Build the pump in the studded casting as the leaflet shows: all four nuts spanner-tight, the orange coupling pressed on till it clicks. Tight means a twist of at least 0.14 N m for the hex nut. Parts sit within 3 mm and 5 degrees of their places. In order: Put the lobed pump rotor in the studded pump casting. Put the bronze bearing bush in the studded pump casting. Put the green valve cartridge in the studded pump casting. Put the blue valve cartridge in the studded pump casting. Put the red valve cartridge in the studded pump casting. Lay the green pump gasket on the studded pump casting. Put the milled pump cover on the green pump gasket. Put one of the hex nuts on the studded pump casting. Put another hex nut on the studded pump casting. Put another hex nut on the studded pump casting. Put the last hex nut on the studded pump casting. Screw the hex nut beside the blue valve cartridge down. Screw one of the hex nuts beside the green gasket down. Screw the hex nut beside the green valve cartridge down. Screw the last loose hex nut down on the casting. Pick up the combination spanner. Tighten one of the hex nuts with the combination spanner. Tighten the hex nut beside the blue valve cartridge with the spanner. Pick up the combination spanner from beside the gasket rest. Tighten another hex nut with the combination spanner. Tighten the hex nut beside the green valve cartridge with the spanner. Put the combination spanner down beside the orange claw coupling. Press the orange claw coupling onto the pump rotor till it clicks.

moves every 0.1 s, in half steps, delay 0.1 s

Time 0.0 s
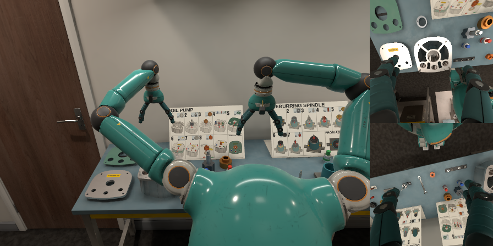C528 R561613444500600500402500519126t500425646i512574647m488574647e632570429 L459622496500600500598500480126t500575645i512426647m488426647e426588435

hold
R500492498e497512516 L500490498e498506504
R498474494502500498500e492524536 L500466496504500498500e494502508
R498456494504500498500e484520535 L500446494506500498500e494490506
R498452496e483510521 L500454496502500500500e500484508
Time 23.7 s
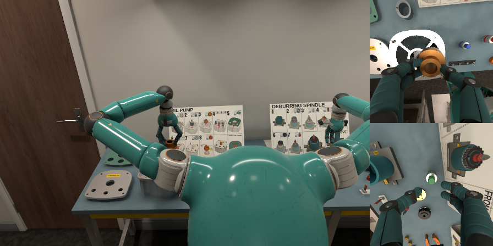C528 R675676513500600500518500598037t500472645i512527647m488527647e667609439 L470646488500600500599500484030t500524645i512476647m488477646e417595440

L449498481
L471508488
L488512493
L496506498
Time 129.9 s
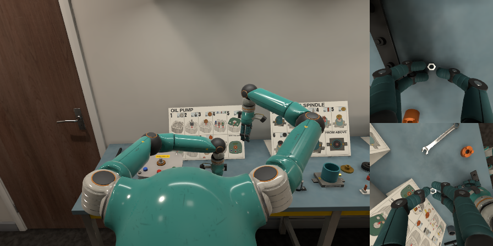C528 R564655502500600500451500413002t500490646i512508647m488509647e603606438 L526706477500600500515500599016t500518629i512481631m488486630e457630458

hold
Lm500499500
L500498500
L500490500
L500480500i500501499
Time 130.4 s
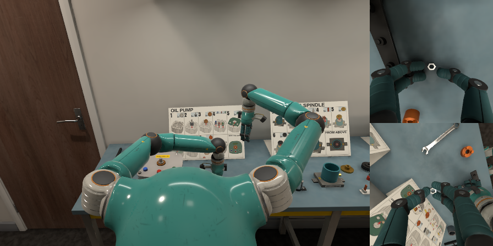C528 R564655502500600500451500413002t500490646i512508647m488509647e603606438 L526706477500600500515500599019t500518629i512481631m488483631e457629458

L502472500i500502499
L502468500i500502500
L500476500
L500486500
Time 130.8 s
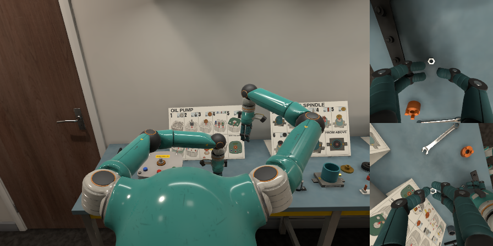C528 R564655502500600500451500413002t500490646i512508647m488509647e603606438 L527700477500600501515499599018t500518629i512482630m488483631e456626459

hold
L500498500
hold
hold
L498502502500514500500
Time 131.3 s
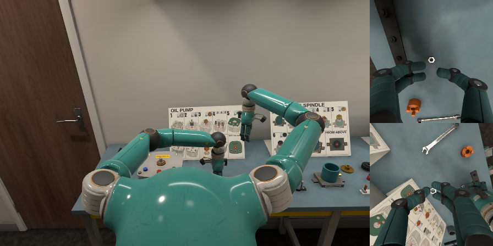C528 R564655502500600500451500413002t500490646i512508647m488509647e603606438 L527699477500600500515500599018t500518629i512483631m488483631e456625459

L496506504500528500500
L496506504500532500500
L496506502500532500500
L496506502500534500500
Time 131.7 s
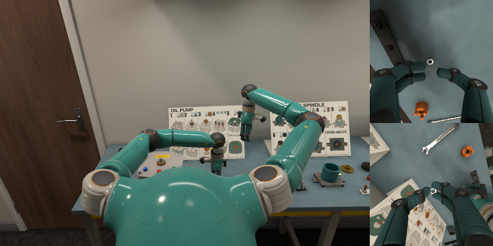C528 R564655502500600500451500413002t500490646i512508647m488509647e603606438 L526700478500600500534500594018t500518629i512483631m488483631e455626459

L496508502500534500500
L496510504500528500500
L496516504500522500500
L496520502500512500500
